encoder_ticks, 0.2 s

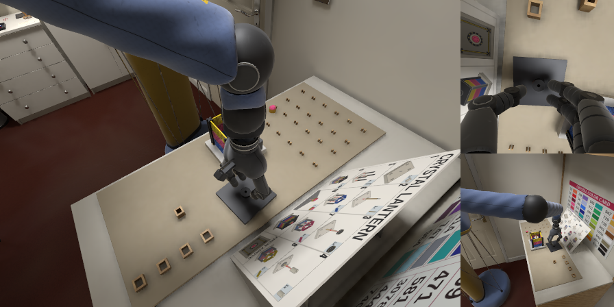R joints 89 50 -116 88 -63 0 -40, 782 -443 952, 0 1 -100, -98 20 0, 38, tips 0 -31 177, 15 29 178, -15 29 178. Torso joints 928. Base. Camera 952 -676 1472, -41 45 -79, 80 60 -7
3058,2617,729,3050,1331,2049,1592,38,0,-31,177,15,29,178,-15,29,178,928,0,0,2048

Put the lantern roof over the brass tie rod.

3055,2616,728,3048,1335,2044,1592,39,0,-31,177,15,30,178,-15,29,178,928,0,0,2048
